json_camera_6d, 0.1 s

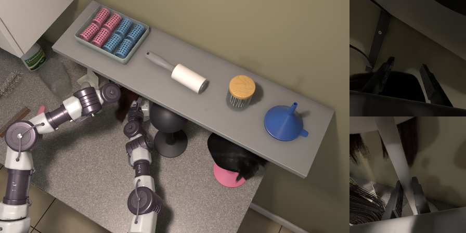R -162 -125 1514, -4 -82 57, 100 -4 1, 22. L -125 -252 1308, 45 -79 42, 87 27 -41, 64. Camera 1473, -1 -43 -90
{"right": {"position": [-0.162, -0.125, 1.514], "rotation": [-0.016, -0.571, -0.821, 0.999, -0.042, 0.009], "gripper": 0.022}, "left": {"position": [-0.125, -0.252, 1.308], "rotation": [-0.205, -0.547, -0.811, 0.872, 0.275, -0.406], "gripper": 0.064}}

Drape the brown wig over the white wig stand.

{"right": {"position": [-0.162, -0.125, 1.514], "rotation": [-0.016, -0.570, -0.821, 0.999, -0.042, 0.010], "gripper": 0.012}, "left": {"position": [-0.130, -0.245, 1.303], "rotation": [-0.185, -0.531, -0.827, 0.877, 0.291, -0.383], "gripper": 0.064}}
